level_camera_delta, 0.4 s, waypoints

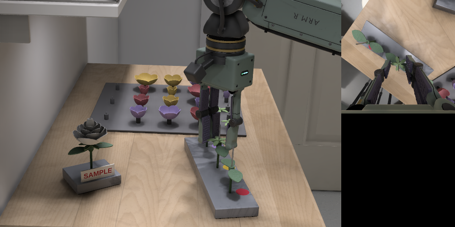R 96 393 892, 0 100 0, -70 1 71, 37. Base. Camera 1327, 1 37 93, 100 -3 0

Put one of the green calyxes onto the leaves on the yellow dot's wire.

R500499500500500500515 B500500500
